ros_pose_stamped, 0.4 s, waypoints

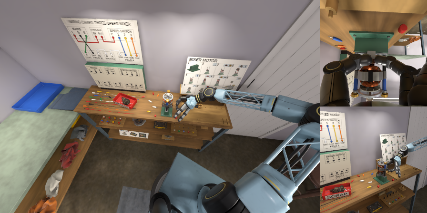R 533 405 77, -33 71 -62, -91 -42 1, 4, tips 0 -16 158, 30 124 157, 0 12 161, -30 124 158. Camera 14 242 806, 50 31 -81, 53 -85 0
pose: {position: {x: 0.5333, y: 0.4050, z: 0.0775}, orientation: {x: -0.757, y: 0.489, z: 0.369, w: 0.228}}
gripper: {position: 0.0044}
thumb: {thumb_x: 0.0000, thumb_y: -0.0157, thumb_z: 0.1582}
index: {index_x: 0.0303, index_y: 0.1245, index_z: 0.1568}
middle: {middle_x: 0.0000, middle_y: 0.0120, middle_z: 0.1606}
ring: {ring_x: -0.0303, ring_y: 0.1242, ring_z: 0.1575}

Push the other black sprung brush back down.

pose: {position: {x: 0.5291, y: 0.4143, z: 0.0773}, orientation: {x: -0.757, y: 0.488, z: 0.369, w: 0.228}}
gripper: {position: 0.0000}
thumb: {thumb_x: 0.0000, thumb_y: -0.0087, thumb_z: 0.1574}
middle: {middle_x: 0.0000, middle_y: 0.0079, middle_z: 0.1605}
ring: {ring_x: -0.0303, ring_y: 0.1247, ring_z: 0.1573}
